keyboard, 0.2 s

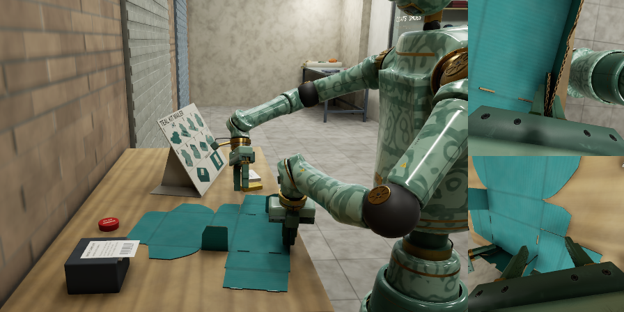R 23 450 1225, 1 89 -46, -29 44 85, 72. L 142 498 953, 0 96 26, 100 2 -6, 8. Base. Camera 525, 0 27 96, 100 0 0

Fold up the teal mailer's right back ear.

R> a31 r5 k2 e12 l5 z3 L> x8
